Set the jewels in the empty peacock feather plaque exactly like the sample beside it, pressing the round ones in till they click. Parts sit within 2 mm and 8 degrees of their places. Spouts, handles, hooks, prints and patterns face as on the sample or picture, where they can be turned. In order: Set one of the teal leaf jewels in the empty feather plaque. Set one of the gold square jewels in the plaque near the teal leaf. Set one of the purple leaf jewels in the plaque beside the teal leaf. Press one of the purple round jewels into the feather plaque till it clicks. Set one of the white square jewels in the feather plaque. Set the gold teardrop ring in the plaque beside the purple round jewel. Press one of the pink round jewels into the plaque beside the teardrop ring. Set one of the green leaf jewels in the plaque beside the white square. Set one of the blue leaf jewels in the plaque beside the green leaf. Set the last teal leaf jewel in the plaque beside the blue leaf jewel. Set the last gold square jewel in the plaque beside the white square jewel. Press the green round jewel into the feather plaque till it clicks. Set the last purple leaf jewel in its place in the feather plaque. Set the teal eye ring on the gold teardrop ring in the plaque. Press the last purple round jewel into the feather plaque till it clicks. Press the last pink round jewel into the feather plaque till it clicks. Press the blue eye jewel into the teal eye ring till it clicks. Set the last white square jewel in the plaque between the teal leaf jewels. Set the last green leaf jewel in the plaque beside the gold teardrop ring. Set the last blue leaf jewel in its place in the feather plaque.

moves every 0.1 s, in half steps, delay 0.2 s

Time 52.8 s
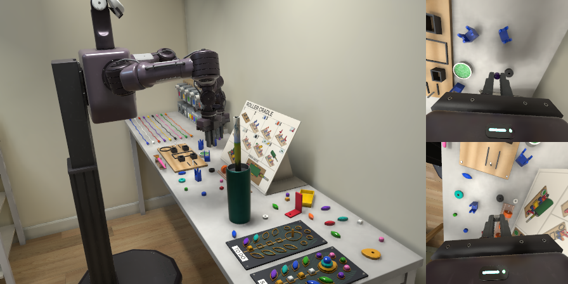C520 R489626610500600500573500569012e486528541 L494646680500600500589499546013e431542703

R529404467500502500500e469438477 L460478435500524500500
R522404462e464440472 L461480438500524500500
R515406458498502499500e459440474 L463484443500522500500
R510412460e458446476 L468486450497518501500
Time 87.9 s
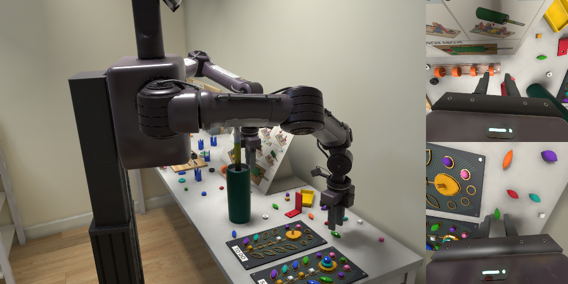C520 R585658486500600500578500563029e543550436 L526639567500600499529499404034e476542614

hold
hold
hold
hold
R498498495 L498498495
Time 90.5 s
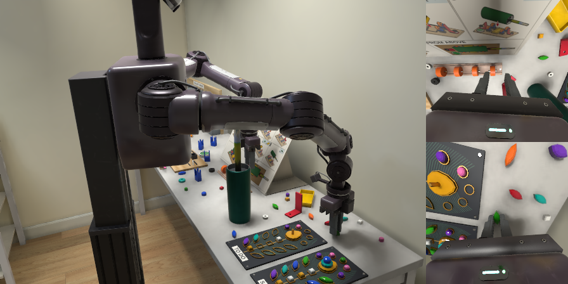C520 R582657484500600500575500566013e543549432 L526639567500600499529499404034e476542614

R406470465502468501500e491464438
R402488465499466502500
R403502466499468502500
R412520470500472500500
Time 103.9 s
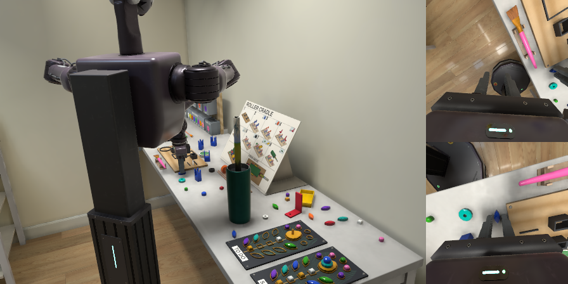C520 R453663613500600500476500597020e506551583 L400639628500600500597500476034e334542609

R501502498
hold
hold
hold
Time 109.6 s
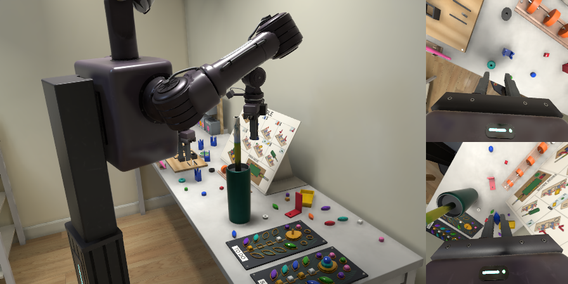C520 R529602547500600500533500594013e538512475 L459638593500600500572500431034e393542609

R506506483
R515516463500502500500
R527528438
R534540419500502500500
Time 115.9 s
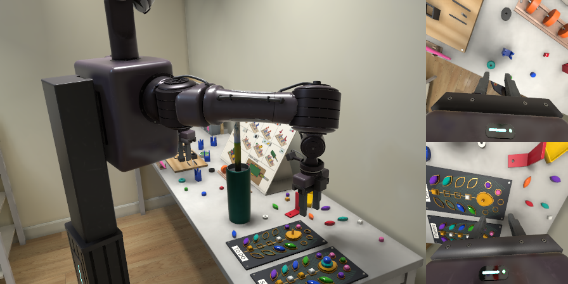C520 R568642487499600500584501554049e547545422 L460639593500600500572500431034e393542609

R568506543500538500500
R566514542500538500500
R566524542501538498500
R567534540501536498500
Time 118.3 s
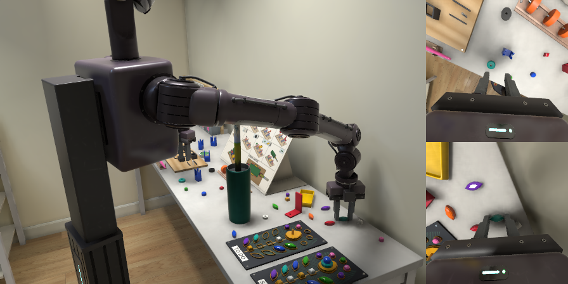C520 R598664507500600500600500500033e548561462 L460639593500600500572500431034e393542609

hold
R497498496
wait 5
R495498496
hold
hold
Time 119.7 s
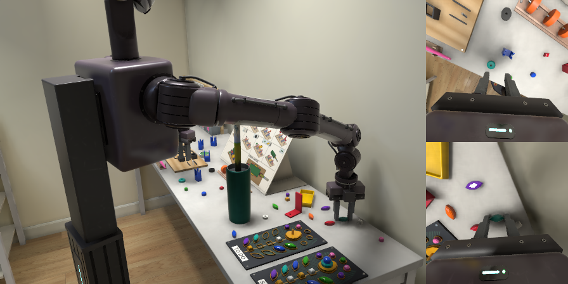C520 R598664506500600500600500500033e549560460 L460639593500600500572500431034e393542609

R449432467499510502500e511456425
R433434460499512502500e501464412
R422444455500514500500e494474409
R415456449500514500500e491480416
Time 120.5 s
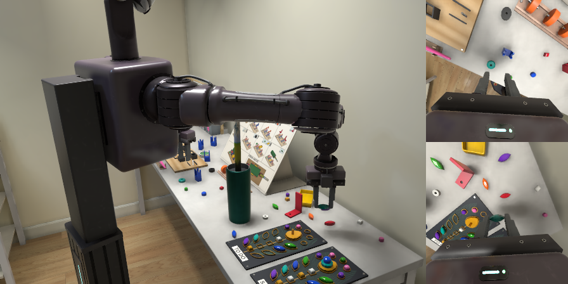C520 R573642491501600500599499483033e547548423 L460639593500600500572500431034e393542609

R408498446499516502500
R408508446500516500500
R409518449500516500500
R413530450499516502500
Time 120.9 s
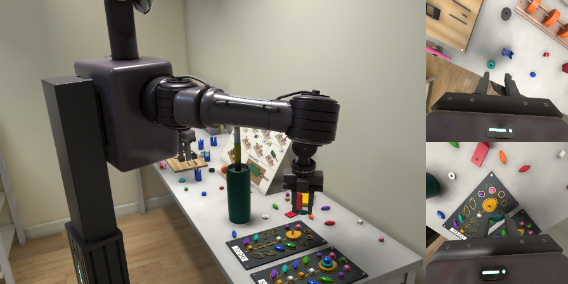C520 R553641479500600500596500472033e541549408 L460639593500600500572500431034e393542609

R420540454499516502500
R435552461500512500500
R452558471500508500500
R472546485e503506504
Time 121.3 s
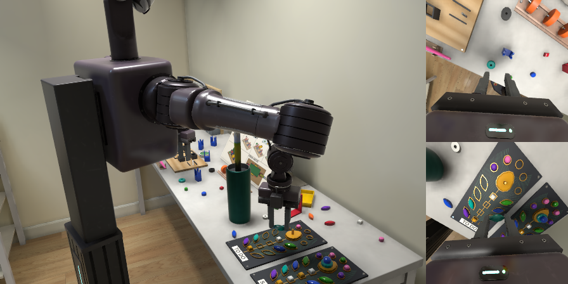C520 R535648468500600500592500460033e535550400 L460639593500600500572500431034e393542609

R487530494e506504505
R496516498e506502505
hold
hold
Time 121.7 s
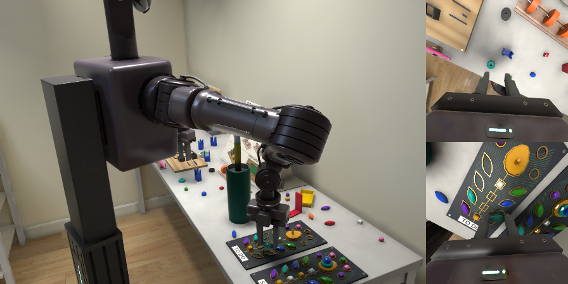C520 R530658465500600499591500458033e535552401 L460639593500600500572500431034e393542609

hold
hold
hold
R500498500500502500500
R501498503
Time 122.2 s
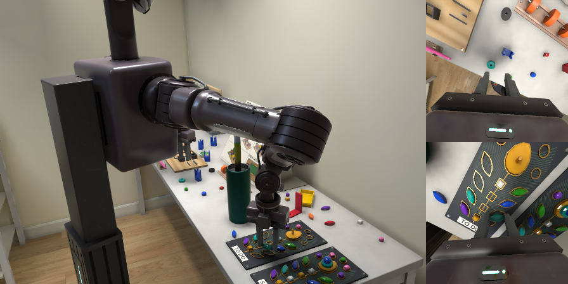C520 R530658465500600500591500458033e535552401 L460639593500600500572500431034e393542609

hold
hold
hold
hold
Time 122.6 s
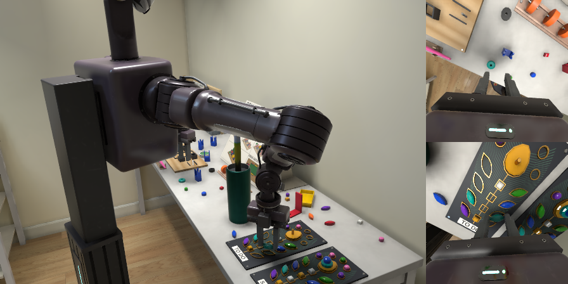C520 R530658465500600500590500457033e536552401 L460639593500600500572500431034e393542609

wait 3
R499506497500498500500
R499512497
R499518497
R499520497
R498518499
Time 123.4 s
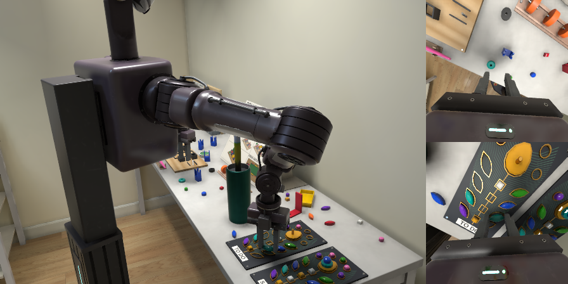C520 R530660465500600499591500458033e536552402 L460639593500600500572500431034e393542609

R498510499
R498506499
hold
hold
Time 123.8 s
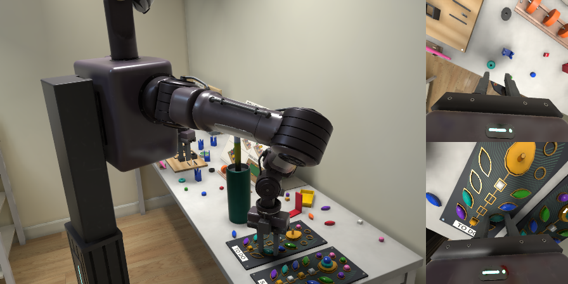C520 R530662465500600499591500458033e536553402 L459638593500600500572500431034e393542609

R498502499500498500510
R498500499501498498507
hold
hold
hold
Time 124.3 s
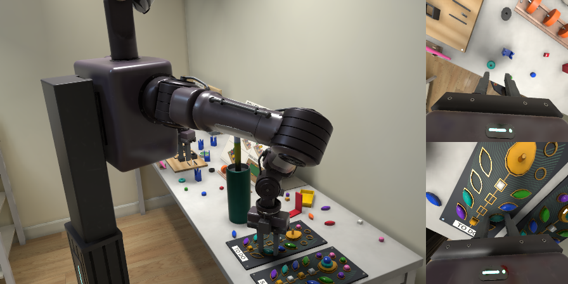C520 R530662465500600500591500459033e536553402 L460639593500600500572500431034e393542609

hold
hold
hold
R501482503
R504462511500496500486
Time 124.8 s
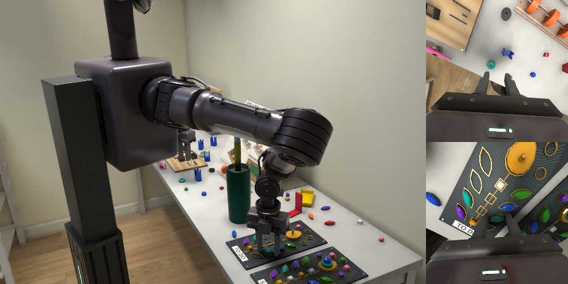C520 R530663465500600500591500459040e536553402 L460639593500600500572500431034e393542609

R511442534500488500500
R519434558499480502500
R528440577500474500500e544488567
R532450588500472500500
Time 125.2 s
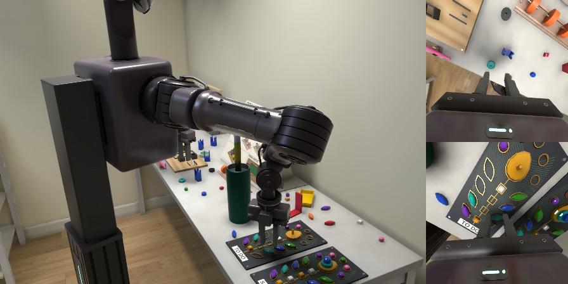C520 R532653470500600500594500465026e539551406 L460638593500600500572500431034e393542609

R536460594500468500500
R535470596500468500500
R534478598500468500500e534484598
R534484598500466500500e527476608
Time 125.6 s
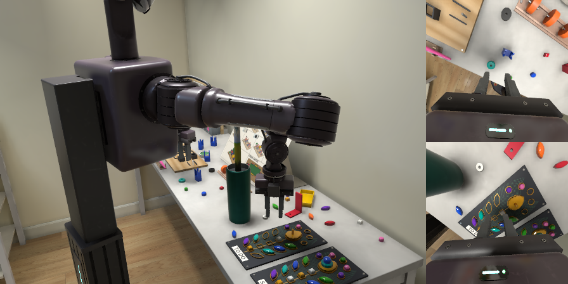C520 R541643493500600500599500490026e548549424 L460639593500600500572500431034e393542609

R538492597500466500500e519482606
R538500597501466498500
R536508598501466498500
R537514597502466501500
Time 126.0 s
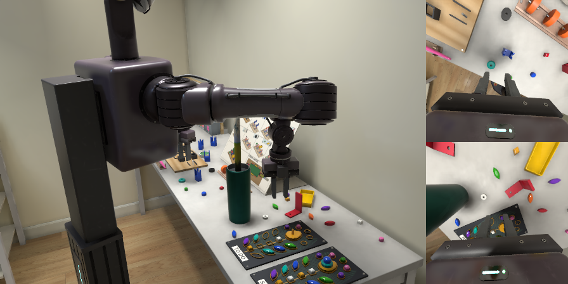C520 R547641512499600499599501512026e551546447 L460639593500600500572500431034e393542609

R536528594502468501500
R533540586501470498500
R527554570501476498500
R519560549501482498500
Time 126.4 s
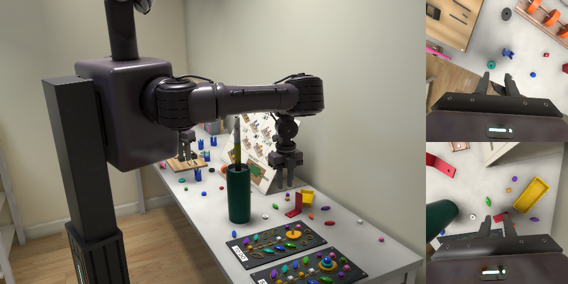C520 R555646534499600500593501537026e548549469 L460639593500600500572500431034e393542609

R511552523e477528544
R505534504503498499500e488514521
R501516494e496506509
R498504495e497506505
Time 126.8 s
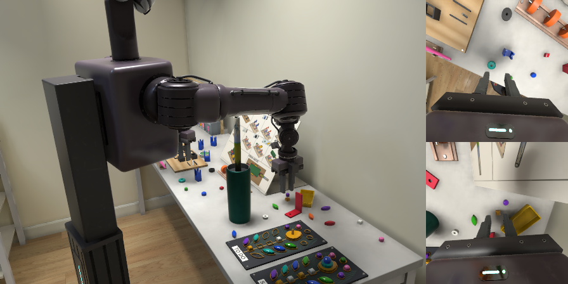C520 R559658544500600500588500547026e544554479 L459639593500600500572499431034e393542609

hold
hold
hold
hold
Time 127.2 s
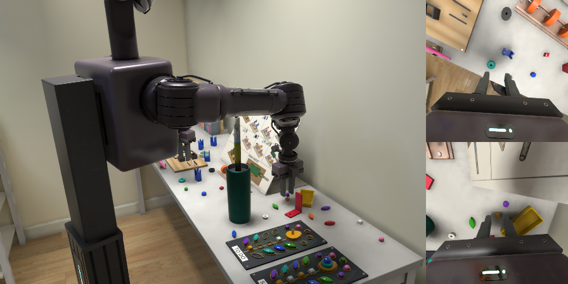C520 R558659544500600500588500547026e544555479 L459639593500600500572500431034e393542609

R501498494
hold
hold
hold
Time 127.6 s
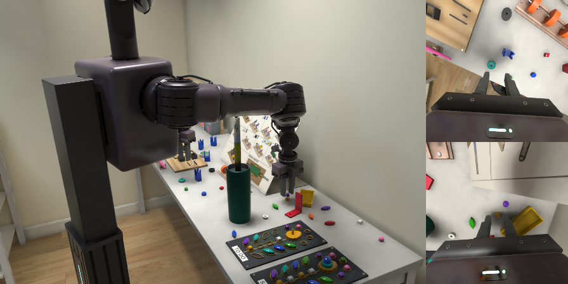C520 R559658543500600500588500547026e544555478 L459639593500600500572500431034e393542609

R500508496500502500500
R500518496500504500500
R500522496500504500500
R500520496500502500474
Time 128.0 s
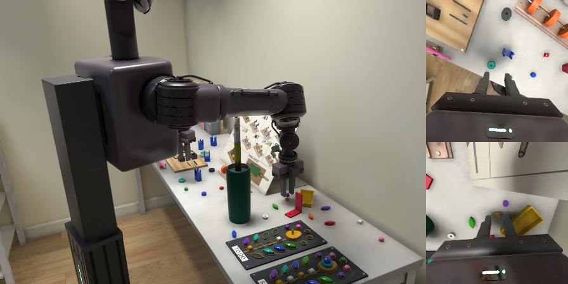C520 R559660543500600500589500546026e543556479 L459639593500600500572499431034e393542609

R500512496
R499506497
hold
hold
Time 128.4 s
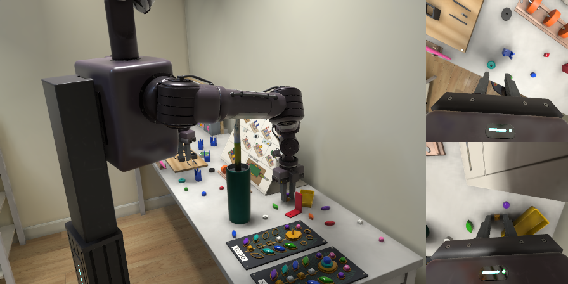C520 R559664543500600500589500545014e543558480 L460639593500600500572500431034e393542609

hold
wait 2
R499482493
R495462487500502500500
R486440465
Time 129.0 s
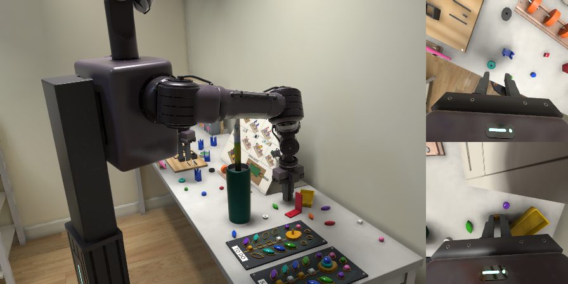C520 R559663543500600500589500545012e543557479 L459639593500600500572499431034e393542609

R474428442
R470432422500502500500
R465444411e521466413
R461458404499502502500e514474409
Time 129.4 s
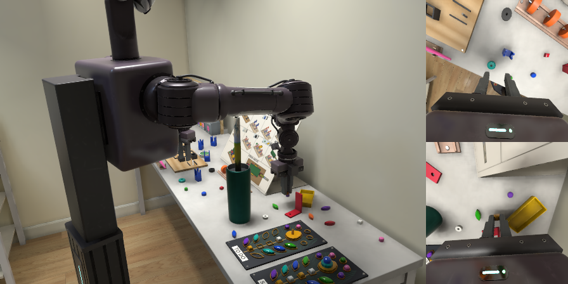C520 R555649532500600500590499543012e549549464 L459639593500600500572499431034e393542609

R460470402499502502500e506480408
R459482399
R457490398499502502500
R457502398500504500500
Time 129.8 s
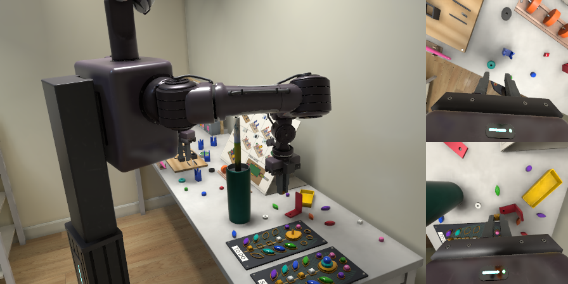C520 R547642511500600501591500542012e551544442 L460638593500600500572499431034e393542609

R457512398
R458526401497502501500
R462538407497502501500
R470552427500502500500
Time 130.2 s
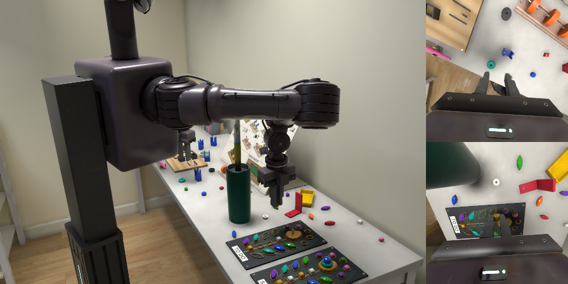C520 R539643491500600501591499541012e547546421 L460639593500600500572500431034e393542609

R477560445
R487550467e493510490
R493534486
R499514497
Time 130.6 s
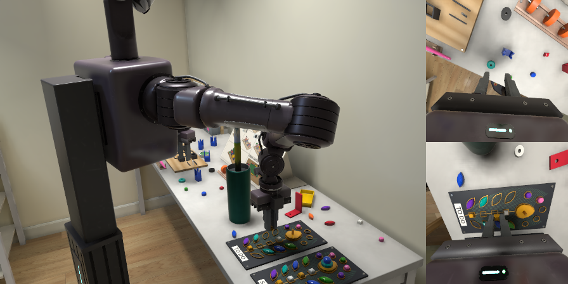C520 R533655476500600500592500540012e543550412 L460638593500600500572500431034e393542609

hold
R498498499
hold
hold
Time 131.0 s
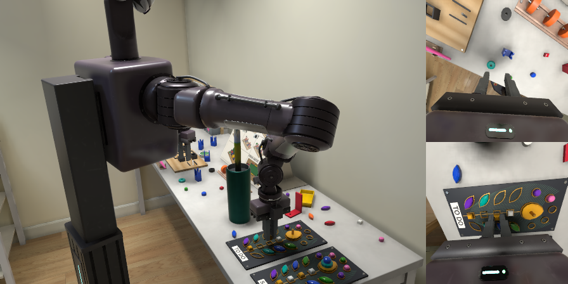C520 R533658476500600500592500540012e543550413 L460639593500600500572500431034e393542609

R498500499
R497500501
R496500503
R497500501
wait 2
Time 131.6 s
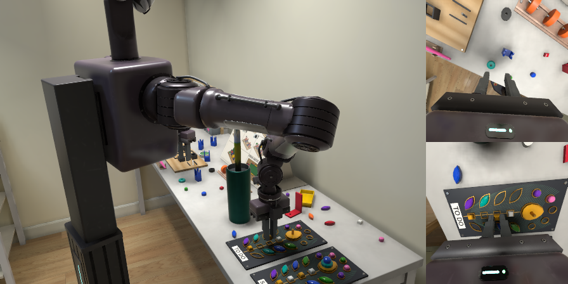C520 R533658476500600500592500540012e543550413 L460639593500600500572500431034e393542609

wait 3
R499504497500502500500
R499510497
R499516497500502500500
R501520498
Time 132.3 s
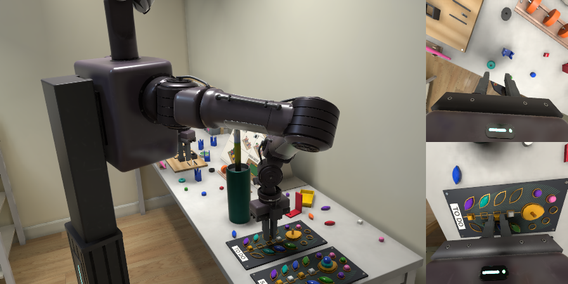C520 R533659476500600500592500539012e543551413 L460639593500600500572500431034e393542609

R501516498
R498510499
R498508499
hold
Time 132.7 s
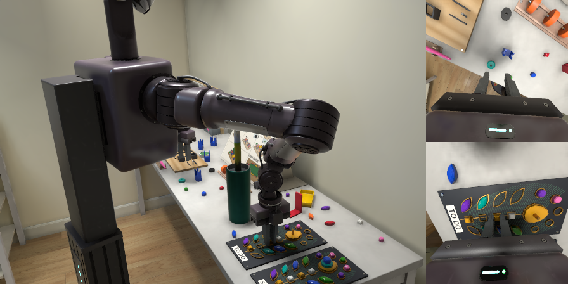C520 R533662476500600500592500538012e544552414 L460638593500600500572500431034e393542609

hold
R498504499500500500510
R498500499500500500507
hold
hold
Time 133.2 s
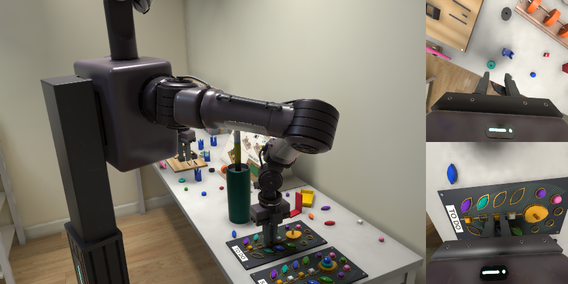C520 R533662476500600500592500538022e544552414 L460639593500600500572500431034e393542609

hold
hold
hold
hold
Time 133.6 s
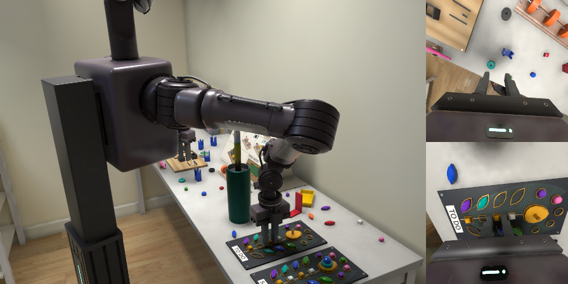C520 R533662476500600500592500538019e544552414 L460639593500600500572500431034e393542609

hold
R504480502 L498500495500500500494
R510460507500502500530 L498502490500498500500
R527442523500504500500 L499506484500496500500
R546432539500506500500 L499510478500496500500
R563436554500508500500e520476542 L500514471500494500500
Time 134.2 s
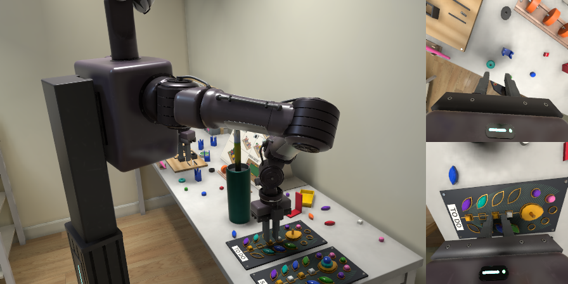C520 R535657477500600500593500537019e544550414 L460639592500600500573500432034e394542609

R572450563500508500500e525476556 L500520467500492500500
R577464567500508500500e527484565 L501524465500492500500
R579474568500508500500e525490569 L501526461500492500500
R581484569500510500500e521496578 L498530462500492500500
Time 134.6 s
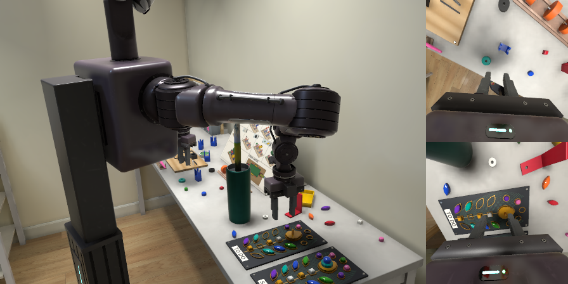C520 R549644490500600500595500532049e548545424 L460643585500600500577500436028e398544610

R582492569501510498500e518496584 L498532462500492500500
R581502569501508498500 L499532469500492500500
R581512569501508498500 L501530474501494498500
R578528565500510500500 L499528479501496498500
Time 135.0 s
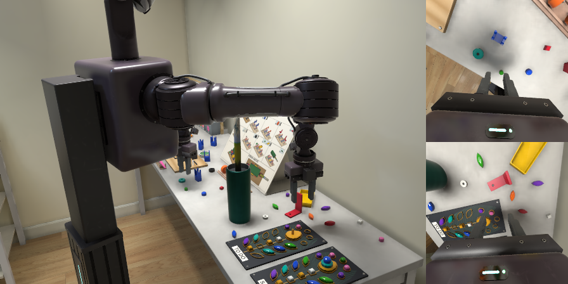C520 R567641506500600500597500525049e551544442 L461650577500600500580500440028e405547611

R575538562501510498500 L499526484500496500500
R562552551501506498500 L498522490
R547560537499504497500 L498516495
R526550519 L499510497
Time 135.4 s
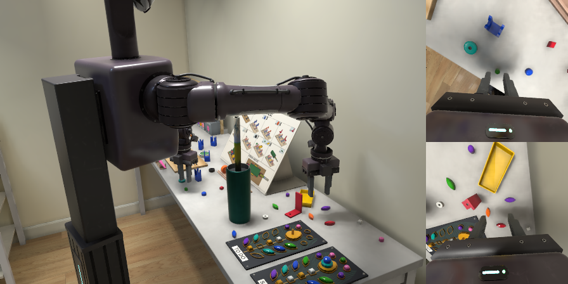C520 R584648521499600500598501519049e549551464 L461656573500600500582500443028e408551610

R509534504501502498500 L497506496
R502516496
hold
hold
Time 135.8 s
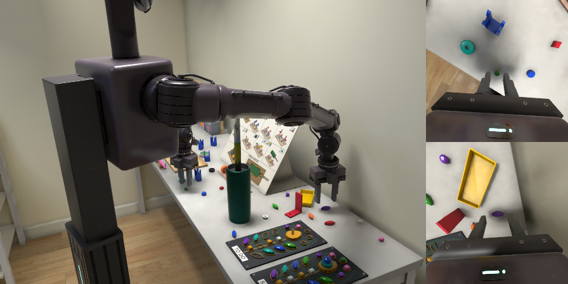C520 R589658525499600500599501517049e546557473 L461659573500600500582500443028e409551610

hold
R497500496
hold
hold
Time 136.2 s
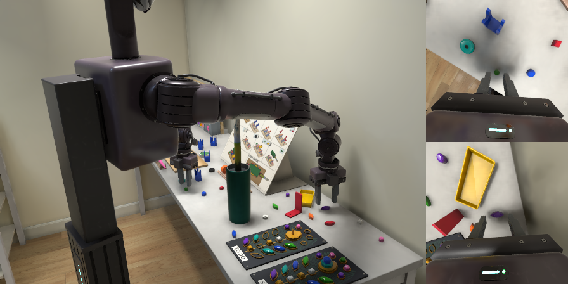C520 R589658525500600500599500517049e546557473 L461658573500600500582500443028e409551610

R496498494 L500498500
hold
L498500499
hold
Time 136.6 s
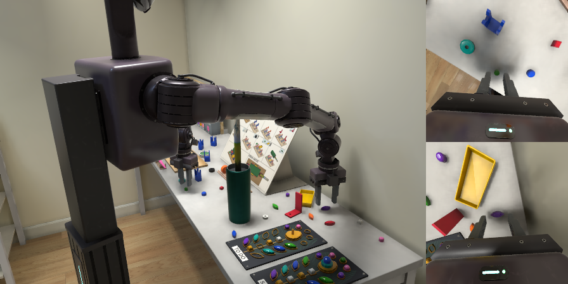C520 R589659525500600500599500517049e546557472 L461658573500600500582500443028e409551610

hold
R496506498 L498506499500502500500
R498516499500502500500 L498514499500506500500
R499522497 L498520499500506500500
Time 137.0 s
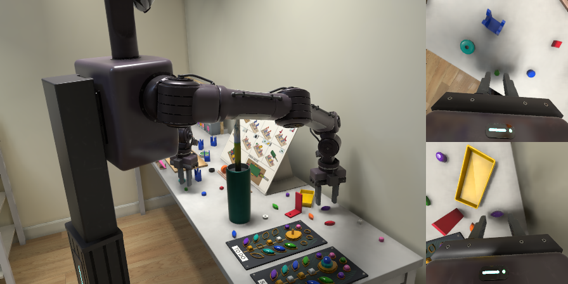C520 R589659525500600500599500517049e546557472 L461659573500600500582500443028e409552610

R499520497501502498460 L498520499500504500472
R496512498500500500460 L499514497
R495504496500500500460 L499506497
R497500496
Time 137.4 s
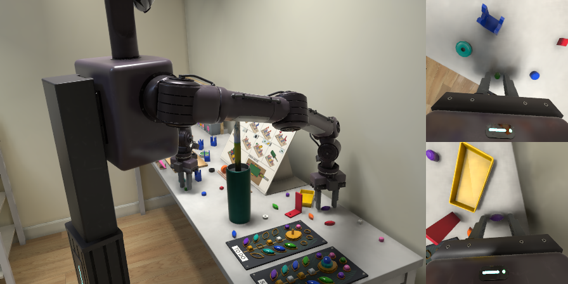C520 R589664525500600500599500516049e544561475 L461663573500600500580500440028e410554610

R497498496500500500460
R497498496500500500466
L498500499
hold
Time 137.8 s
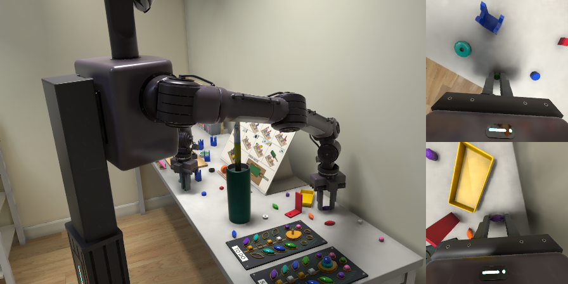C520 R589664525500600500599500515033e544561475 L461663573500600500580500440013e410554610

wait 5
R496496498
hold
hold
hold
R495482497 L500488500
R491462496 L504474500
R478436494e519454465 L519454502501496498500
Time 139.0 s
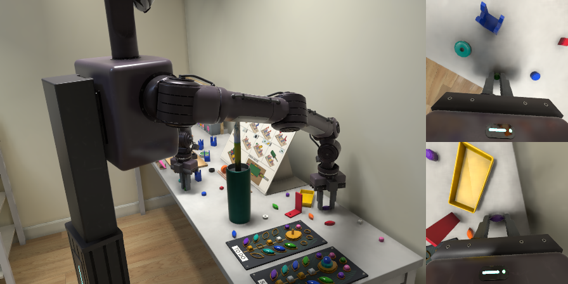C520 R589663525500600500599500516033e545560474 L461663573500600500580500440013e410553610

R460420495 L535438505500492500500
R441418494500498500500 L551436508500490500500
R425430496 L564442510500488500500e548472496
R411448496499498502500 L569450512500486500500
